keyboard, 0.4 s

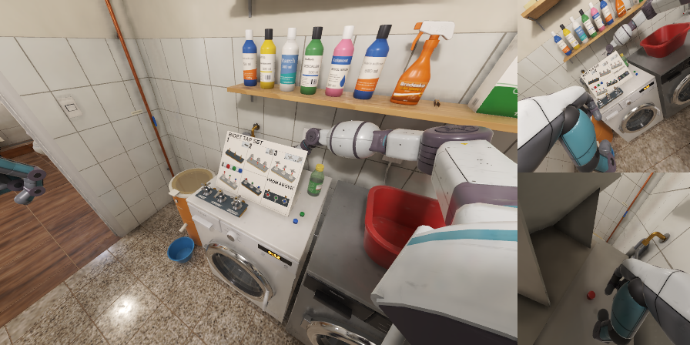R 168 576 795, 1 100 -1, -82 1 57, 19, tips 24 31 133, 25 86 135, 9 54 93. L -427 225 185, 0 100 -1, -54 0 -84, 28, tips 24 -24 133, 25 -92 135, 9 -54 93. Base. Head -37 37. Camera 624, 0 60 80, 100 0 0

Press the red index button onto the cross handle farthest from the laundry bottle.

R> a22 f14 s1 q8 x1
